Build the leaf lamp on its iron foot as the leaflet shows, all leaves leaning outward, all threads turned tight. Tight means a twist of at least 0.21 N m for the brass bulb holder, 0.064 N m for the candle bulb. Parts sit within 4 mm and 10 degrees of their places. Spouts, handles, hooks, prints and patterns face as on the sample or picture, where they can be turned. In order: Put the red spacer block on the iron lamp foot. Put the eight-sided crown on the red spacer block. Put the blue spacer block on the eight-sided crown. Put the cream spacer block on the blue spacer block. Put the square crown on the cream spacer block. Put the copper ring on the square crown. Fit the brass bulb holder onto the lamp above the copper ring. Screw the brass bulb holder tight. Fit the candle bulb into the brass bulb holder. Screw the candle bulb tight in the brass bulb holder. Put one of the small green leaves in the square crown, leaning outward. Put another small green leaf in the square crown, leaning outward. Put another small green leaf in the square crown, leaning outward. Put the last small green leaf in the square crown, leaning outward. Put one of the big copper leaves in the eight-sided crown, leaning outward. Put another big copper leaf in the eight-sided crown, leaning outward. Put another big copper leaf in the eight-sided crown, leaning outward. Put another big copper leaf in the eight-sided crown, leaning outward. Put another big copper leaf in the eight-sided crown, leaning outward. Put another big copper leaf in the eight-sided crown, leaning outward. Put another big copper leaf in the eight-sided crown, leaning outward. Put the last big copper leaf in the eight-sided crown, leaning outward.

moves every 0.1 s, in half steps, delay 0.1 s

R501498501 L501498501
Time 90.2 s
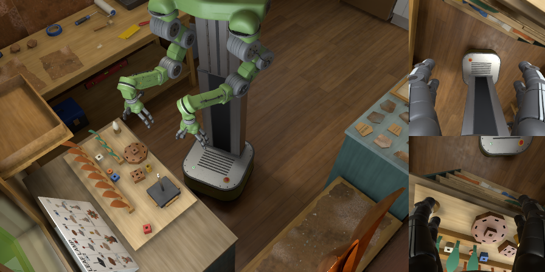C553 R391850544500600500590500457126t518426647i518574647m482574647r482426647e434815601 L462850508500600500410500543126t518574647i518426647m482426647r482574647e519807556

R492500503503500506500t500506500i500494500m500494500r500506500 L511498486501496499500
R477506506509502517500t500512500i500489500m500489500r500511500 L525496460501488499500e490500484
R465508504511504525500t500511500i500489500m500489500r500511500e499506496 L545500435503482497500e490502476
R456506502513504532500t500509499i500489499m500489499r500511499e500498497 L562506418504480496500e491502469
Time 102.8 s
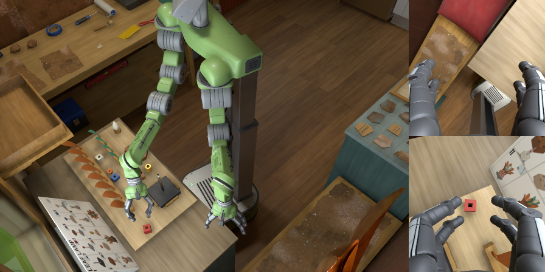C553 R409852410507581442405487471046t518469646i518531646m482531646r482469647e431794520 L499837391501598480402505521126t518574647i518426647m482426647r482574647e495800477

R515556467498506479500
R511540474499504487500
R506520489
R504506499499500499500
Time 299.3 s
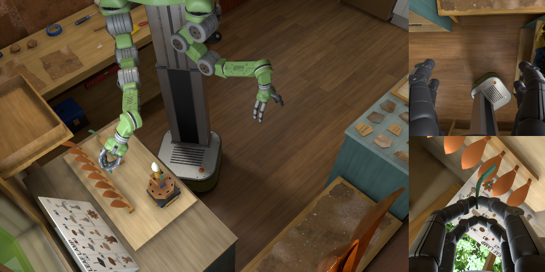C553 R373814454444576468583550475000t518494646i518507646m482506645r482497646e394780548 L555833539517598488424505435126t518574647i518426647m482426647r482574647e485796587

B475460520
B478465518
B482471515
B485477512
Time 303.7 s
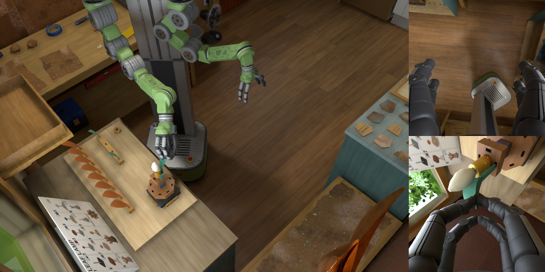C553 R439813460498565424555564553000t518494646i518507646m482506645r482497646e396784570 L539833569518598490430505429126t518574647i518426647m482426647r482574647e464796611

R497508503
R499504504
hold
hold
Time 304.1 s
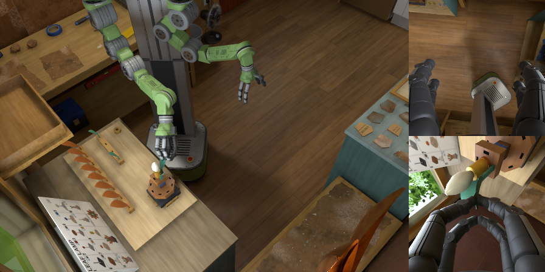C553 R439815460498565424555564553000t518494646i518507646m482506645r482497646e396784571 L539833569518598490430505429126t518574647i518426647m482426647r482574647e464796611

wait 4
R497496503
hold
hold
hold
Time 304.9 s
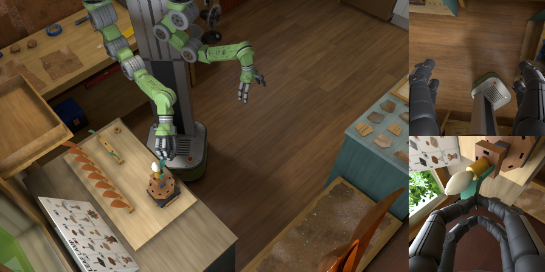C553 R439815460498565424555564553000t518494646i518507646m482506645r482497646e396784571 L539833569518598490430505429126t518574647i518426647m482426647r482574647e464796611

R499508501
R499516501
R499518501
R497514503t500517491i500477487m500478487r500523486
R497508503t500506497i500492496m500492496r500508496
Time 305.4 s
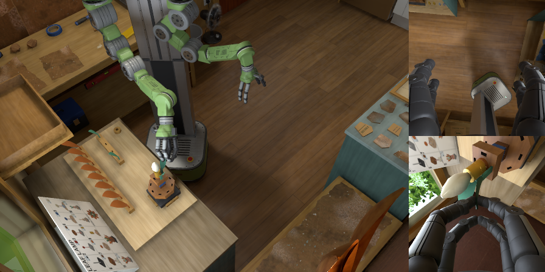C553 R439818459498565424555564553000t518494646i518507646m482506645r482497646e396785571 L539833569518598490430505429126t518574647i518426647m482426647r482574647e464796611

Rt500499500i500501500m500501500r500499500
Rt500499500i500501500m500501500r500499500
Rt500498500i500501500m500501500r500499500
Rt500498500i500502500m500501500r500498500
Rt500495500i500505500m500504500r500494500
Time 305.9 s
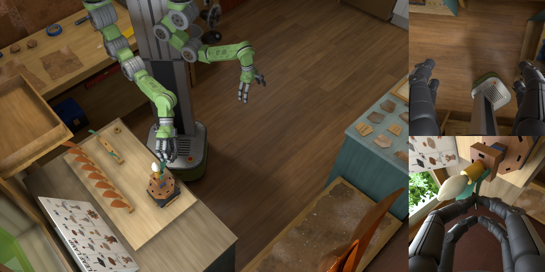C553 R439819460498565424555564553003t518491646i518510646m482509646r482494646e396786571 L539833569518598490430505429126t518574647i518426647m482426647r482574647e464796611

Rt500495500m500504500r500493500
Ri500503500m500504500r500493500
hold
hold
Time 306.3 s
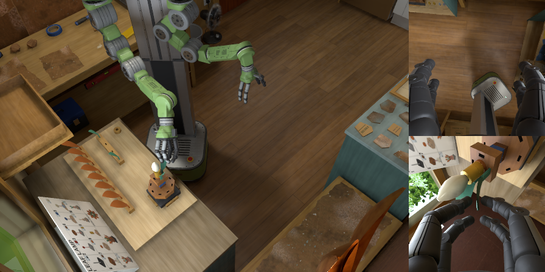C553 R439819459498565424555564553013t518486646i518514646m482513646r482487646e396786571 L539833569518598490430505429126t518574647i518426647m482426647r482574647e464796611

Rm500501500
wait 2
R489500511503498492500
R475502520506498483500
R449512537510500476500
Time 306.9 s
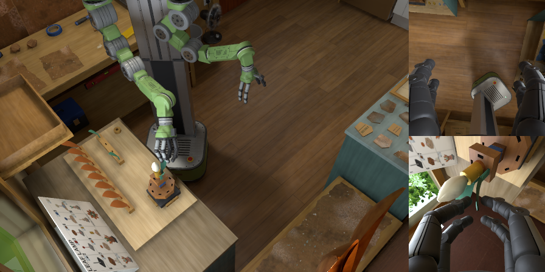C553 R438819461501566425557562555013t518486646i518514646m482514646r482486646e395786571 L540833569518598490430505429126t518574647i518426647m482426647r482574647e464796611

R427516548511500472500t500497500i500504500m500504500r500497500
R411524556514500469500t500493500i500508500m500508500r500492500
R407524554513498467500t500493500
R404526551513498467500
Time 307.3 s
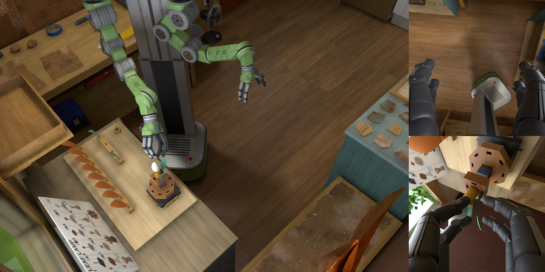C553 R424823470515570430567544559022t518481646i518519646m482519646r482481646e383795580 L539833569518598490430505429126t518574647i518426647m482426647r482574647e464796611

R403526550513500470500
R400528550513500470500
R400528550513500470500
R400530550513500470500
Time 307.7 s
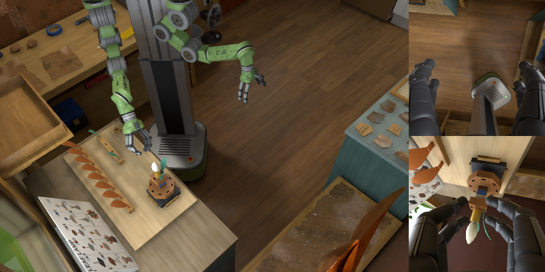C553 R405829480531571436574524562028t518478646i518522647m482522646r482478646e369802592 L539833569518598490430505429126t518574647i518426647m482426647r482574647e465796611

R400528550513500470500
R400530550511500469500
R400528550511502469500
R401530551511502472500
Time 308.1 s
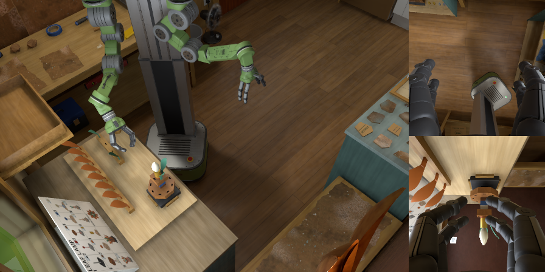C553 R385834490546567442577502563028t518478646i518522647m482522646r482478646e360805602 L539833569518598490430505429126t518574647i518426647m482426647r482574647e465796611

R404528551511500472500
R406530556511500472500
R407528557511502472500
R408528558511502472500
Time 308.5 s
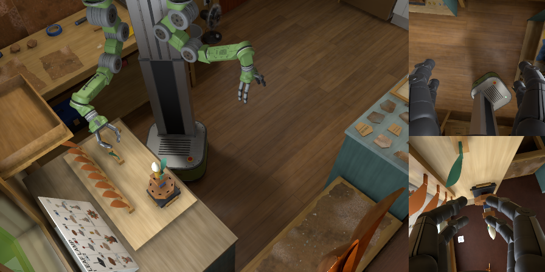C553 R366840501558561446576482562028t518478646i518522647m482522646r482478646e355807607 L539833569518598490430505429126t518574647i518426647m482426647r482574647e465796611

R408526558511502472500
R408526558513502473500
R407524557513502473500
R407520557513502473500
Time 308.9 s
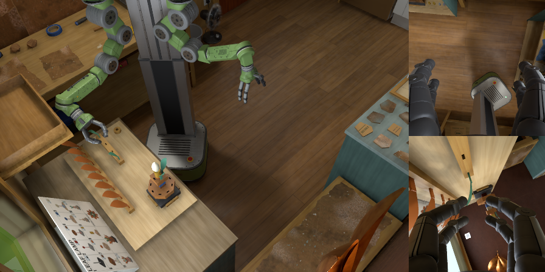C553 R347845513569552449572462558028t518478646i518522647m482522646r482478646e350808608 L539833569518598490430505429126t518574647i518426647m482426647r482574647e465796611

R407518557514500472500
R415514554517498472500
R428510547517498474500
R455508531515498479500
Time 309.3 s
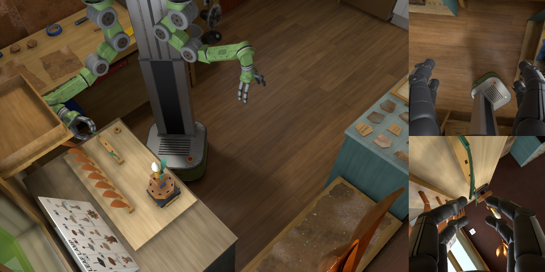C553 R330848524578542454562443554028t518478646i518522647m482522646r482478646e339805603 L539833569518598490430505429126t518574647i518426647m482426647r482574647e465796611

R482508516513500484500
R497504506
hold
R501496501500498500500
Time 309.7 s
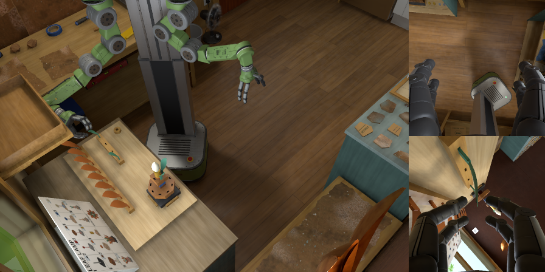C553 R325850527582537456556434550028t518478646i518522647m482522646r482478646e332803600 L539833569518598490430505429126t518574647i518426647m482426647r482574647e465796611

R501498501
hold
Rt500502500i500497500m500498500r500502500
R506506506t500504500i500495500m500496500r500504500
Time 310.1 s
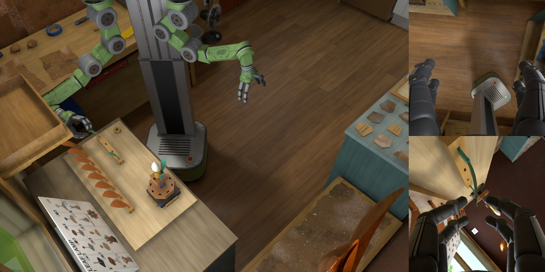C553 R325850527582537457556434550028t518478646i518522647m482522646r482478646e331803600 L539833569518598490430505429126t518574647i518426647m482426647r482574647e465796611

R513512510t500504500r500504500
R511510508t500504500i500495500m500496500r500504500
Rt500504500i500495500m500496500r500504500
R500500503t500504500i500495500m500496500r500504500
